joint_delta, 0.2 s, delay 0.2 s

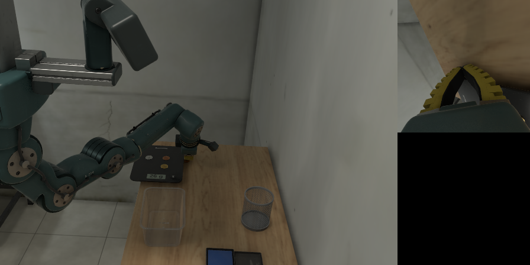R joints -57 32 46 23 20 -71 -126, 341 551 15, -1 57 -82, 2 -82 -57, 0. Torso joints 236. Base. Camera 386 -644 775, -1 87 -49, 100 4 5

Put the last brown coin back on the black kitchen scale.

R501498496500501505497500
